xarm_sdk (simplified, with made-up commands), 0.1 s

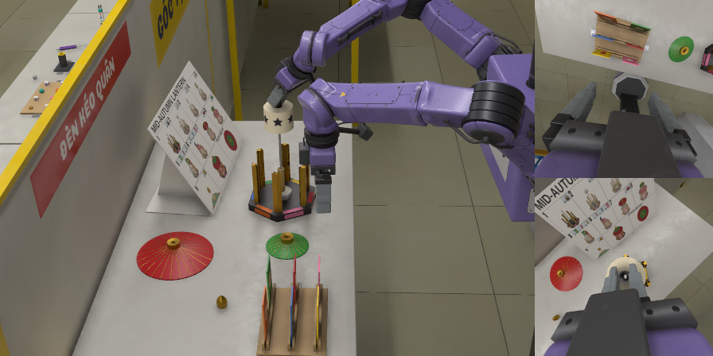R 624 -273 316, 46 -37 -81, -63 -78 0, 21. L 527 181 327, 0 0 -100, 0 -100 0, 94. Base. Camera 573 1544 1239, 4 -84 -54, -100 -2 -5
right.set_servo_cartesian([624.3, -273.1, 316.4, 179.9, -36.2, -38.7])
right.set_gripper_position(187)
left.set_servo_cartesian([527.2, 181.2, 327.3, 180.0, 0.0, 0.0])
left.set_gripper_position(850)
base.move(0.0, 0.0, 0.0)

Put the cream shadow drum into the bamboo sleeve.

right.set_servo_cartesian([623.8, -272.3, 274.3, 180.0, -36.0, -38.6])
right.set_gripper_position(134)
left.set_servo_cartesian([527.4, 180.5, 327.2, 180.0, 0.0, 0.1])
